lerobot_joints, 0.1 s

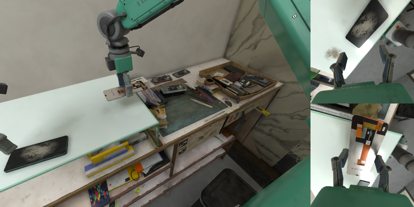R joints 132 12 35 86 142 60 -51, 561 -173 223, 0 0 -100, -100 0 0, 69. L joints 150 -1 14 106 -8 -44 -27, 482 191 230, 1 -1 -100, -71 -71 0, 82. Torso joints 313. Base. Head -30 40. Camera 118 -48 526, 66 -38 -65, -50 -87 0
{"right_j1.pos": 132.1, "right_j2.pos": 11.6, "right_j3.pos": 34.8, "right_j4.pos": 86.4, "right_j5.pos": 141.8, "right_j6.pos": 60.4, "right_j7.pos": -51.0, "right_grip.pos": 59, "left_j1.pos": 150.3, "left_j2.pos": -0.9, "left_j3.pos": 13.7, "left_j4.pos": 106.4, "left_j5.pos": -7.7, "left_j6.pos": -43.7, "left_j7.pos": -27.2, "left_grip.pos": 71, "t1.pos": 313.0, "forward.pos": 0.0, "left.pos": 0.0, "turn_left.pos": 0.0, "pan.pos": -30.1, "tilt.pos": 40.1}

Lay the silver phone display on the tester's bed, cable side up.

{"right_j1.pos": 132.1, "right_j2.pos": 10.8, "right_j3.pos": 34.8, "right_j4.pos": 85.9, "right_j5.pos": 141.8, "right_j6.pos": 60.8, "right_j7.pos": -50.6, "right_grip.pos": 55, "left_j1.pos": 150.3, "left_j2.pos": -0.4, "left_j3.pos": 13.4, "left_j4.pos": 106.5, "left_j5.pos": -7.9, "left_j6.pos": -43.5, "left_j7.pos": -27.5, "left_grip.pos": 71, "t1.pos": 313.0, "forward.pos": -0.8, "left.pos": 15.5, "turn_left.pos": -0.1, "pan.pos": -30.1, "tilt.pos": 40.0}
